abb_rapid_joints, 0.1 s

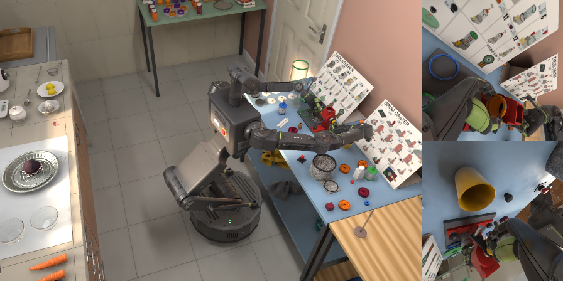R joints 85 35 -86 32 -35 102 -42, 597 -230 110, 31 94 -13, -74 15 -66, 0, tips 25 53 117, 24 59 125, 6 62 126, -10 43 56, -22 42 51. L joints 67 12 -60 61 101 -44 76, 617 -116 115, -20 -98 -2, -76 14 64, 50, tips 14 -15 124, 24 -79 125, 7 -80 125, -10 -43 56, -22 -42 51. Torso joints 262. Base. Camera -803 -1212 1569, 34 60 -72, 87 -49 0
T_ROB_R: MoveAbsJ [84.7,35.3,-86.2,32.2,-34.7,102.2,-42.3], vmax, fine, tool0;
T_ROB_R: g_MoveTo 0.0;
T_ROB_R: Set_thumb [25.0,52.6,117.3];
T_ROB_R: Set_index [23.7,59.1,124.6];
T_ROB_R: Set_middle [6.0,62.0,126.3];
T_ROB_R: Set_ring [-9.9,43.2,56.1];
T_ROB_R: Set_little [-21.7,41.8,51.2];
T_ROB_L: MoveAbsJ [66.5,12.4,-60.4,61.4,100.8,-43.6,75.8], vmax, fine, tool0;
T_ROB_L: g_MoveTo 49.7;
T_ROB_L: Set_thumb [13.6,-14.6,124.1];
T_ROB_L: Set_index [24.3,-78.7,125.4];
T_ROB_L: Set_middle [6.8,-79.9,125.3];
T_ROB_L: Set_ring [-10.0,-43.2,55.6];
T_ROB_L: Set_little [-22.0,-42.1,50.9];
Set_torso [262.0];
Set_base [0.0,0.0,0.0];

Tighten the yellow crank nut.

T_ROB_R: MoveAbsJ [84.7,35.1,-86.1,31.7,-34.5,102.3,-42.4], vmax, fine, tool0;
T_ROB_R: g_MoveTo 0.3;
T_ROB_R: Set_thumb [19.0,55.6,115.4];
T_ROB_R: Set_index [21.7,50.1,120.6];
T_ROB_R: Set_middle [6.0,49.0,119.3];
T_ROB_R: Set_ring [-9.9,42.2,58.0];
T_ROB_R: Set_little [-21.6,40.8,52.2];
T_ROB_L: MoveAbsJ [66.3,12.4,-60.3,61.6,100.7,-43.3,75.5], vmax, fine, tool0;
T_ROB_L: g_MoveTo 34.4;
T_ROB_L: Set_thumb [12.7,-50.7,114.2];
T_ROB_L: Set_index [22.2,-60.3,121.8];
T_ROB_L: Set_middle [6.5,-62.2,120.9];
T_ROB_L: Set_ring [-10.3,-42.6,55.7];
T_ROB_L: Set_little [-21.5,-41.6,51.3];
